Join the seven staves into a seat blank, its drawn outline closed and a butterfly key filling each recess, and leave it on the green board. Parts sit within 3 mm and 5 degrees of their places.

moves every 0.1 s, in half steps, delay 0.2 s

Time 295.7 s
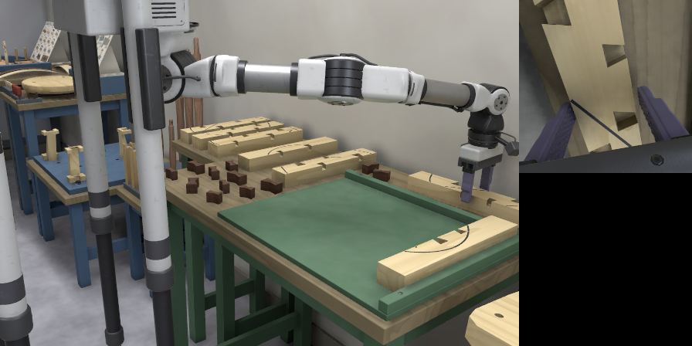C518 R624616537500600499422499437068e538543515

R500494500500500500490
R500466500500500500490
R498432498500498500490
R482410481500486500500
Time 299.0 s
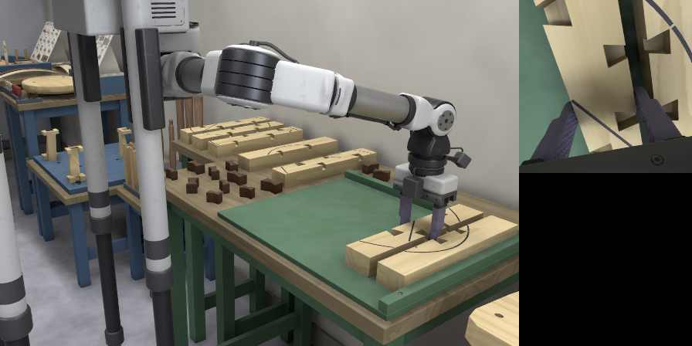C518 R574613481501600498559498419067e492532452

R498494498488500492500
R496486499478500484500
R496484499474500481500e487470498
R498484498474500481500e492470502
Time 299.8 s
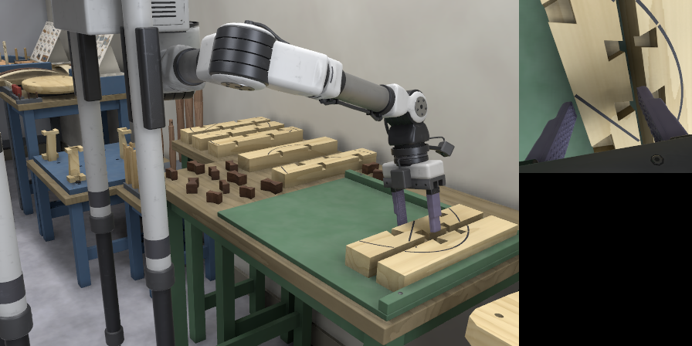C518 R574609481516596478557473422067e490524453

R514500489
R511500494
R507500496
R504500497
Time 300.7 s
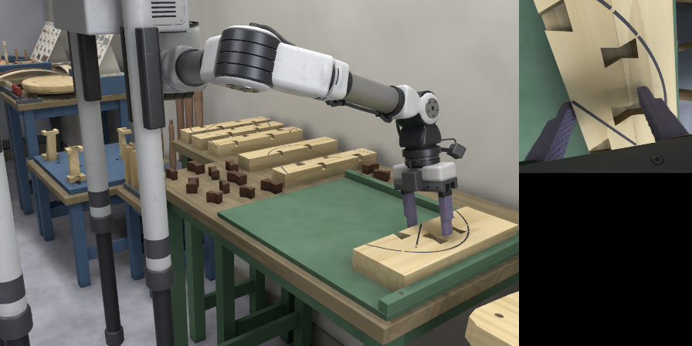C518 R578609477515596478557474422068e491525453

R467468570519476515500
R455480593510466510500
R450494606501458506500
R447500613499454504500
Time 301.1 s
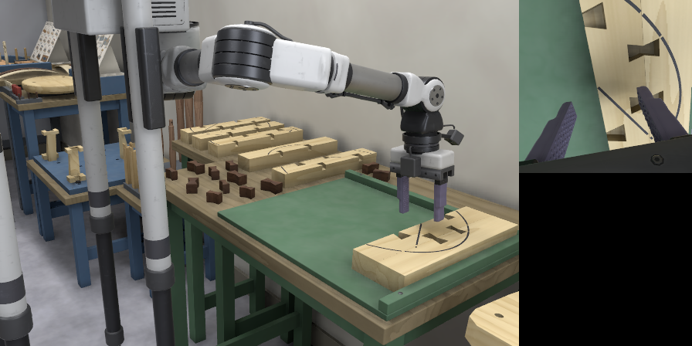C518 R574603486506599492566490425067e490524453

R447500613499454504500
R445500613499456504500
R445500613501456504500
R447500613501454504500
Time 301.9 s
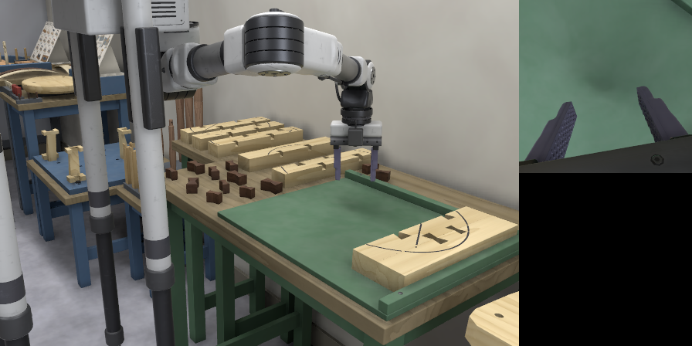C518 R550602534504600495599495484067e503520463

R447500611500456502500
R447502613500454502500
R449500612501454504500
R447500613501456504500
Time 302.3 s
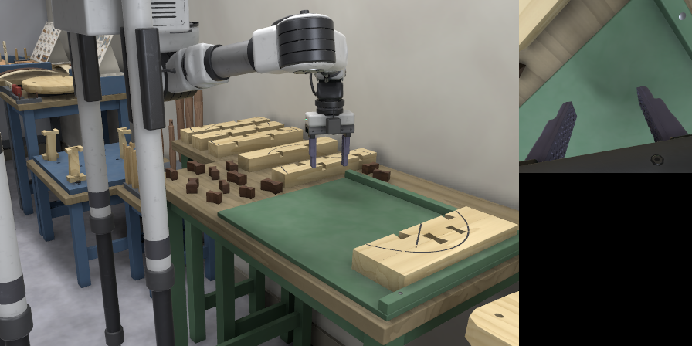C518 R539602559504600496598497518067e517522476

R447500613500456502500
R449500612500454502500
R449500612500454502500
R447500613500456502500
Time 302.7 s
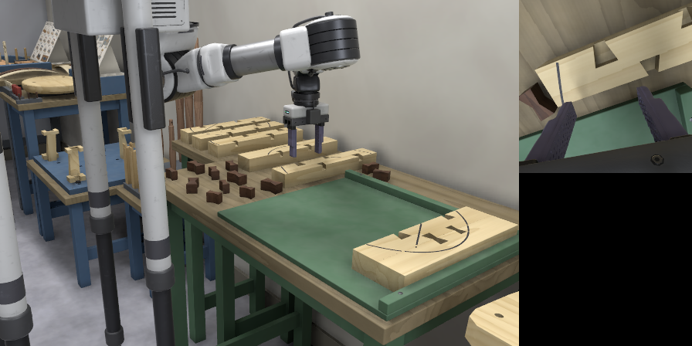C518 R527602584503600496587499550067e531523499

R447500613502456502500
R449500612503454504500
R449500612502454502500
R449500612502456502500
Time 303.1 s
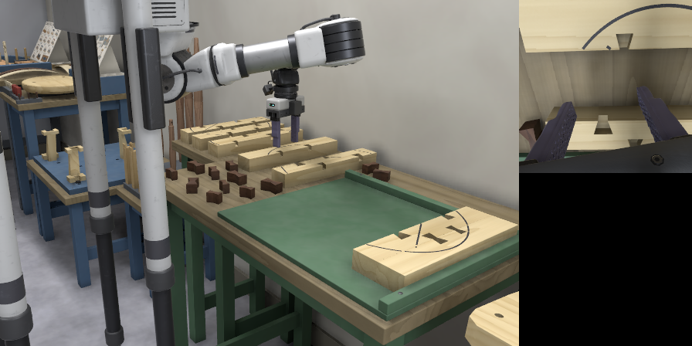C518 R515602609503600497564500576067e537525526

R449500612500456502500
R449500612500454502500
R447500614502454502500
R447500614502456502500
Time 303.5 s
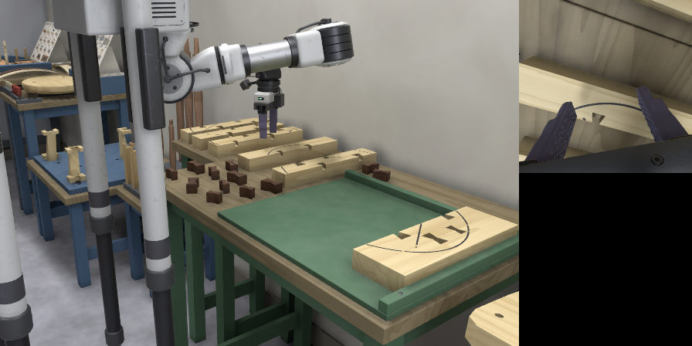C518 R503602634502600498535501594067e535529552

R449500612502456502500
R449500614504456501500
R449500614504454501500
R449498614502454500500
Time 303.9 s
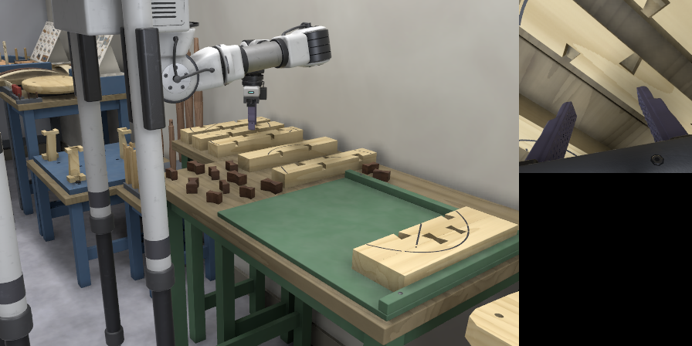C518 R491602659501600498501502600067e526533577

R449498614502456500500
R451500612504456501500
R456502605504460501500
R464506587504466499500
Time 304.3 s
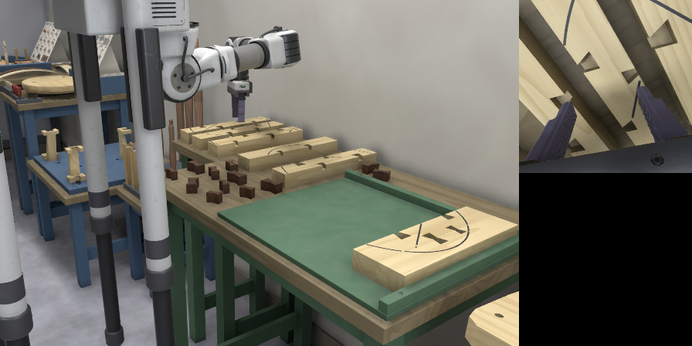C518 R479602683501600499467501594067e508536599

R472514567504474499500
R485520540502486500500
R497520517
R505514505502500498500
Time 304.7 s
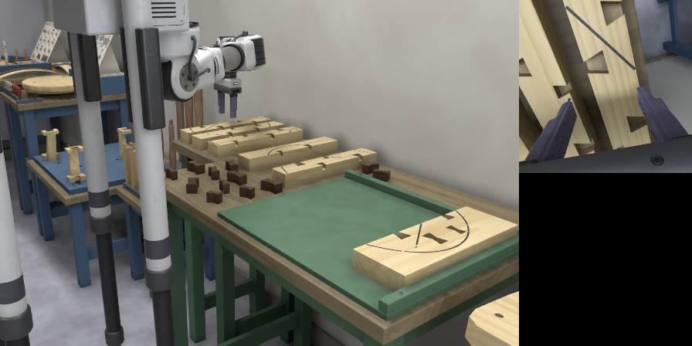C518 R470604702500600500443500582067e486541613

R504504501
hold
hold
hold
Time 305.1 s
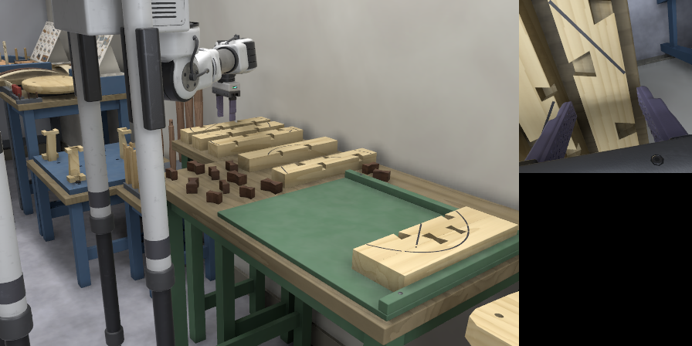C518 R469607704501600500441500581067e483542615

R504520501
R507540503500498500500
R504546501
R502538500500500500460
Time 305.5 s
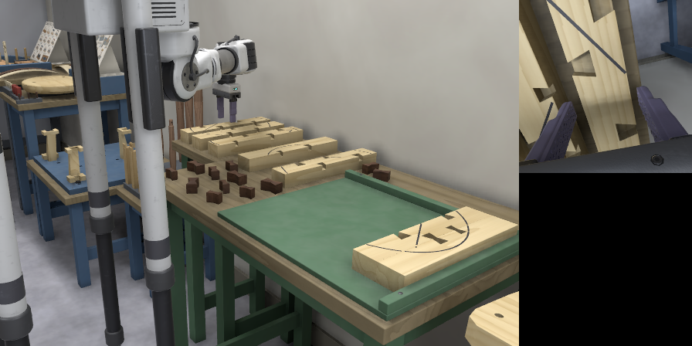C518 R470610704501600501441500581067e483543615

R500520500500500500460
R500506500500500500460
hold
R500500500
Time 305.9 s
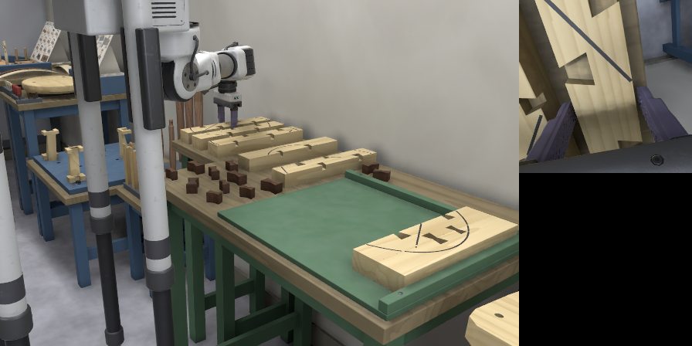C518 R471616704501600500441500581067e482547615

R500500500500500500460
R500494500500500500490
R500466500500500500490
R501432496500502500490
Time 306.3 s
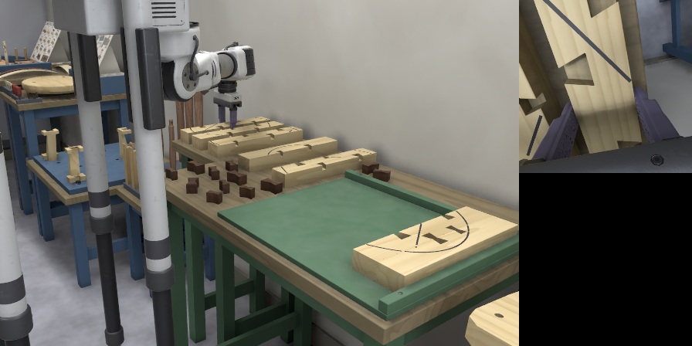C518 R471616704501600500441500581058e482547615

R509408476500510500500
R521410451500520500500
R537444419500534500500
R546480393498544500500
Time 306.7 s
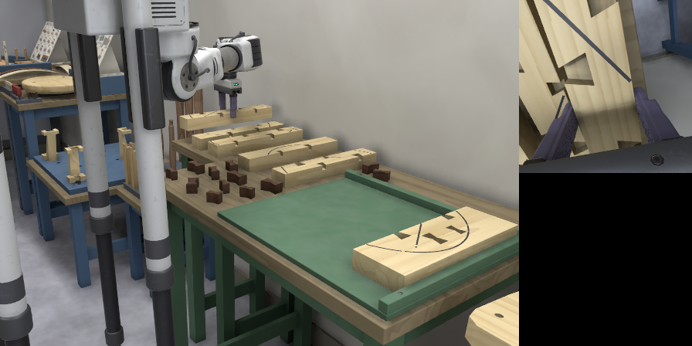C518 R472601701501600501445500584058e486540613

R550496382498548502500
R550498380498550502500
R551498378498550500500
R550500380498550500500
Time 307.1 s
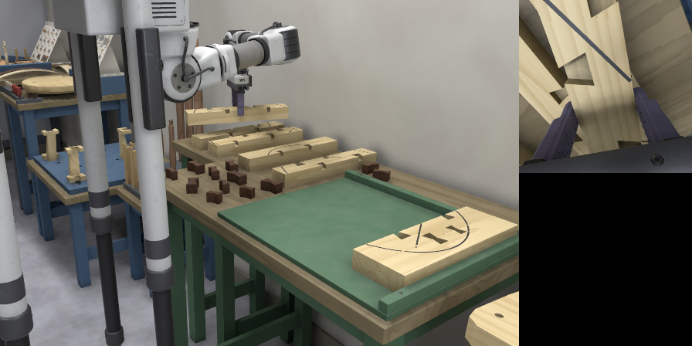C518 R482597679501600501476499597058e510533596

R550500380498550502500
R550498380498550502500
R550498382498550500500
R550498382498550500500e536490383
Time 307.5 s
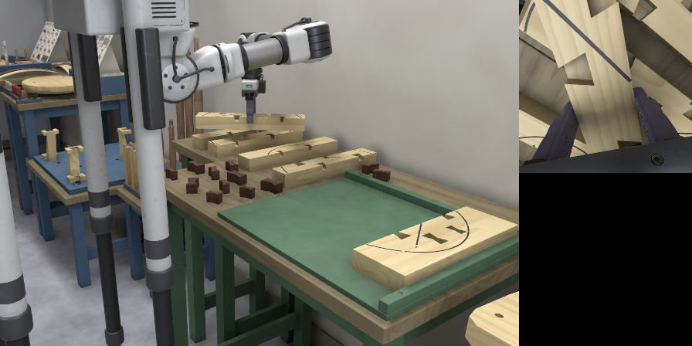C518 R493597653501600501513499599058e527529573

R550500382498550500500
R550500382498550500500
R550498382498548500500
R550498382500548500500
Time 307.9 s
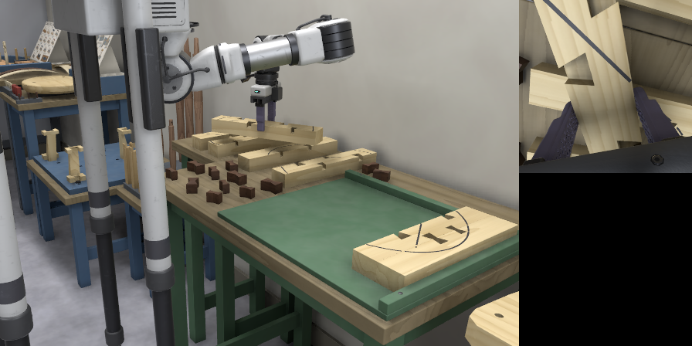C518 R504597627501600500549499587058e536526547

R550500382500550500500
R550500382498550500500
R550498384498550500500
R550498384500550500500
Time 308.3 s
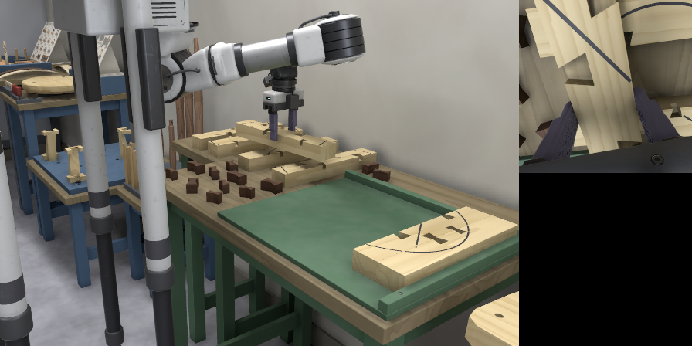C518 R516597601501600500578499563058e536523518

R550498382500550500500
R548498384500550500500
R549498386498550500500
R550498384498548500500e429504408
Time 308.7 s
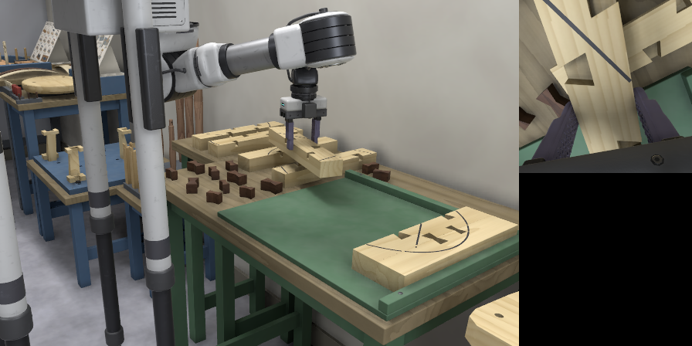C518 R527597576501600500596499529058e526521490

R550498384500548500500e424506415
R548498384500550500500e422498426
R548498384500550500500
R551498386500548498500
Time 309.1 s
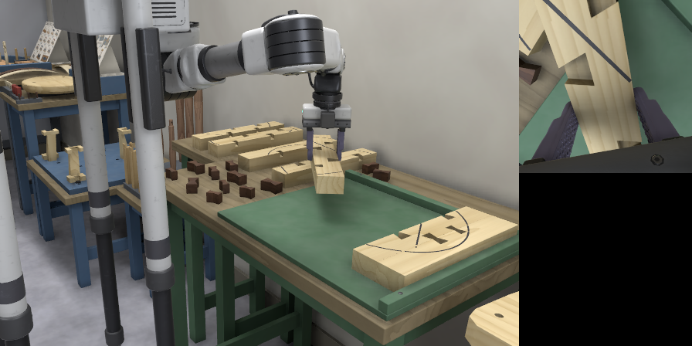C518 R538597550501600500600499492058e510521469

R551500386498548498500
R551498386498548500500
R551498386500550500500
R550498384500550498500
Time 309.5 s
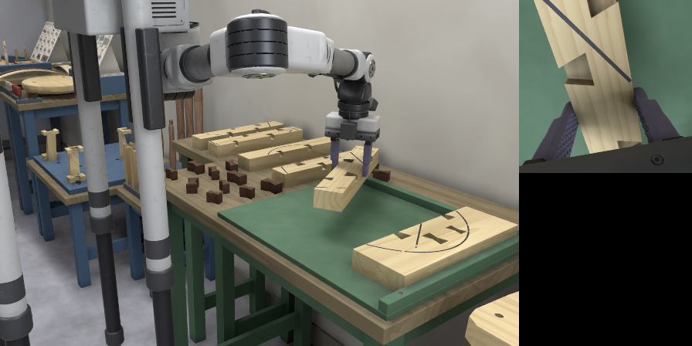C518 R549597525501600499590499456058e495521457

R549502388500546498500
R545510399500542500500
R533532428498530500500
R517550462498516498500
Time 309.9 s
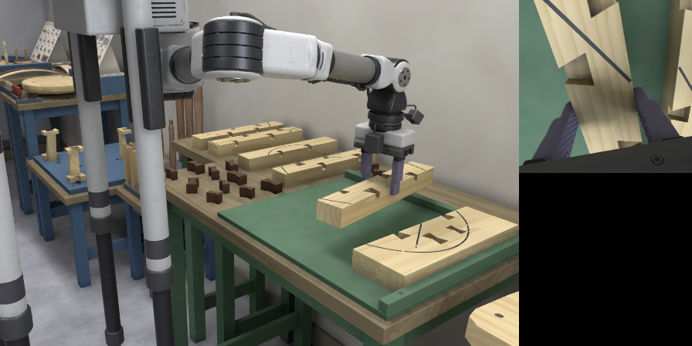C518 R560598500501600499568499427058e486522452

R507544486500506498500
R502528498
R500514502
hold
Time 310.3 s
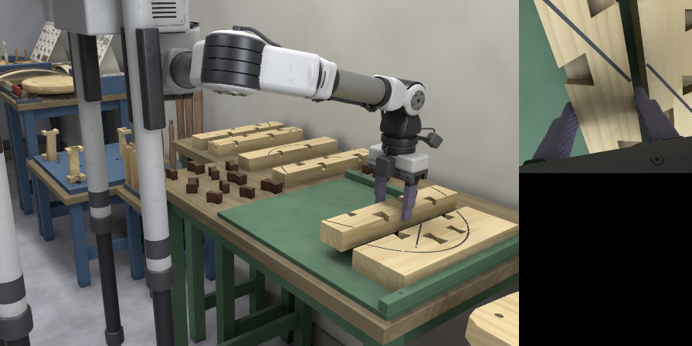C518 R564607492501600499559499419058e486526450

hold
hold
R504514501
R509530502
R509524504
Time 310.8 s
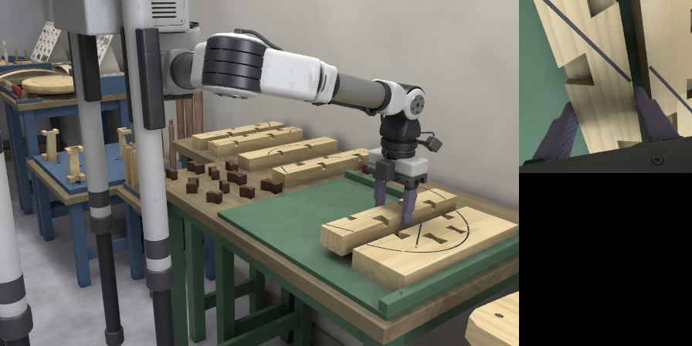C518 R564608492501600499559499419058e486527450

R507510505500500500510
R505500503500500500509
hold
hold
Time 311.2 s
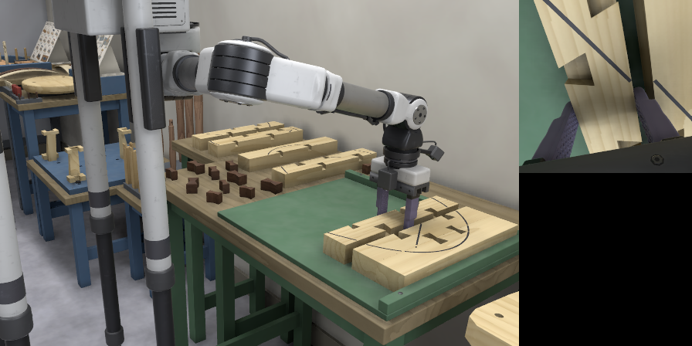C518 R565613493501600499559499419058e489530451

R500500500498500498500
R498494500488500492500
R498486500478500484500
R496482501472500481500
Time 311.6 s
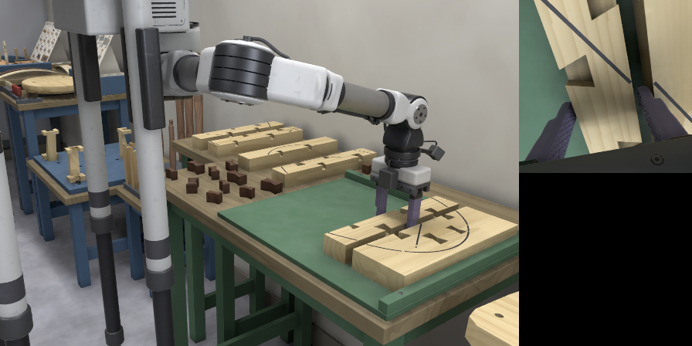C518 R566613493501600498559498419067e489530451

R498484498472500481500
R507490493484500489500
R513496485
R515500483
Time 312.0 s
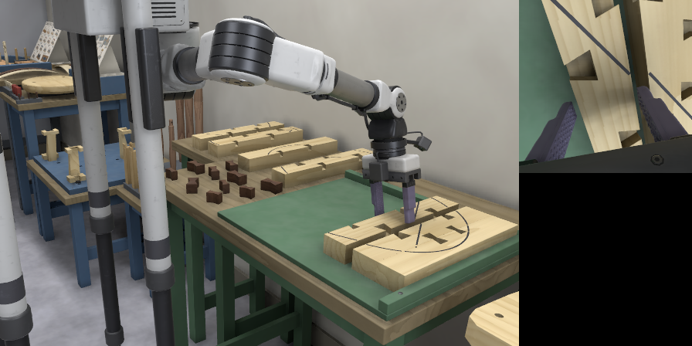C518 R565609493514597480557475422067e489522453

R515500485
R514500489
R513500491
hold
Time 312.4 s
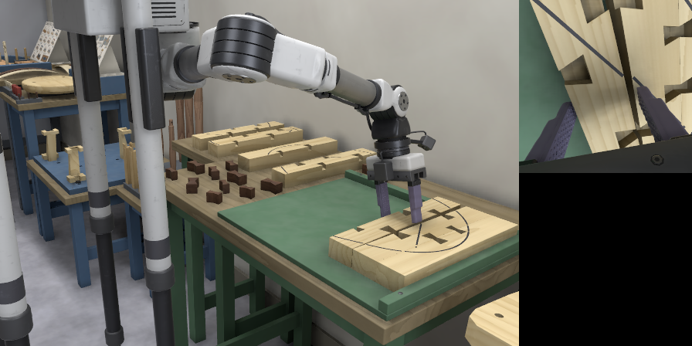C518 R568609490515596478557473422067e490522453

hold
R499486504507500505500
R493472516518500511500
R480468545521500514500
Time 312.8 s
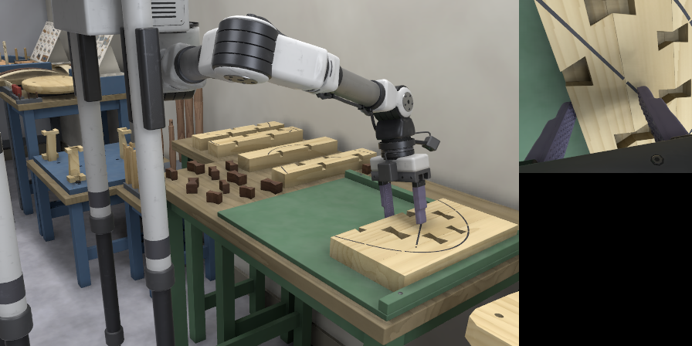C518 R570609489515596478557474422068e491522454

R466474576519500513500
R459486602512500508500e516502507
R454494615
R450500620502500502500
